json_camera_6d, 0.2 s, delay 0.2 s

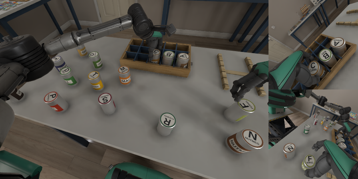R 354 28 347, -3 80 60, -96 -20 20, 74, tips 15 2 124, 24 91 126, 6 92 125, -10 41 66, -21 39 60. L 97 -170 563, 8 60 79, -53 70 -48, 43, tips 15 -15 124, 24 -74 126, 6 -73 125, -11 -42 56, -22 -42 51. Base. Head 17 43. Camera 1244, -5 -61 -79
{"right": {"position": [0.354, 0.028, 0.347], "rotation": [-0.279, 0.571, -0.772, -0.960, -0.195, 0.203], "gripper": 0.074, "thumb": [0.015, 0.002, 0.124], "index": [0.024, 0.091, 0.126], "middle": [0.006, 0.092, 0.125], "ring": [-0.010, 0.041, 0.066], "little": [-0.021, 0.039, 0.060]}, "left": {"position": [0.097, -0.170, 0.563], "rotation": [0.847, 0.379, -0.374, -0.526, 0.703, -0.479], "gripper": 0.043, "thumb": [0.015, -0.015, 0.124], "index": [0.024, -0.074, 0.126], "middle": [0.006, -0.073, 0.125], "ring": [-0.011, -0.042, 0.056], "little": [-0.022, -0.042, 0.051]}, "base": [0.000, 0.000, 0.000], "head": [0.298, 0.751]}

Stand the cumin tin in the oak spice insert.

{"right": {"position": [0.354, 0.028, 0.347], "rotation": [-0.279, 0.571, -0.772, -0.960, -0.195, 0.203], "gripper": 0.074, "thumb": [0.015, 0.002, 0.124], "index": [0.024, 0.091, 0.126], "middle": [0.006, 0.091, 0.125], "ring": [-0.010, 0.041, 0.066], "little": [-0.021, 0.039, 0.060]}, "left": {"position": [0.096, -0.169, 0.564], "rotation": [0.847, 0.379, -0.374, -0.526, 0.703, -0.479], "gripper": 0.045, "thumb": [0.015, -0.014, 0.124], "index": [0.024, -0.075, 0.126], "middle": [0.006, -0.074, 0.125], "ring": [-0.010, -0.041, 0.056], "little": [-0.022, -0.042, 0.051]}, "base": [0.000, 0.000, 0.000], "head": [0.296, 0.748]}
